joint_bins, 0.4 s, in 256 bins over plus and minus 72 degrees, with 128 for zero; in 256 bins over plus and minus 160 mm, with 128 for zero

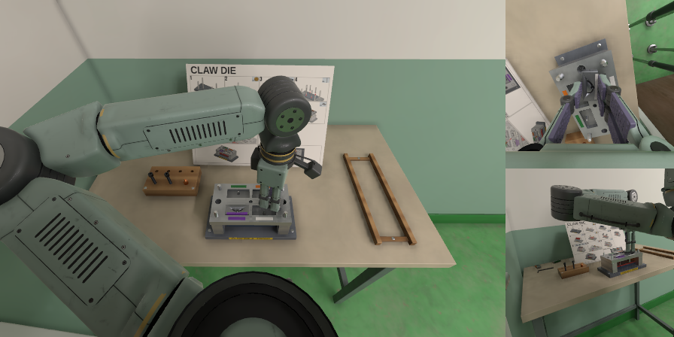R joints -64 104 72 138 68 91 32, 523 -44 109, 0 0 -100, -95 32 0, 26. Torso joints 618. Base. Head 0 49. Camera 234 0 545, 66 0 -76, 0 -100 0

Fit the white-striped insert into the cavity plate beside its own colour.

128 129 127 127 127 129 127 38 128 128 128 128 128 128
